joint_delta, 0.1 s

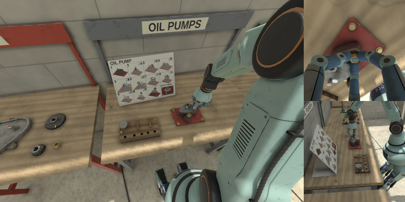R joints 26 13 119 6 40 143, 351 -175 80, 0 0 -100, -99 -11 0, 13, tips 0 -15 145, 13 7 145, -13 7 145. Torso joints 243. Base. Camera 47 191 633, 59 -16 -79, -25 -97 0

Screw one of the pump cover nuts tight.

R500500500500500595487t500500499i499500499m501499500
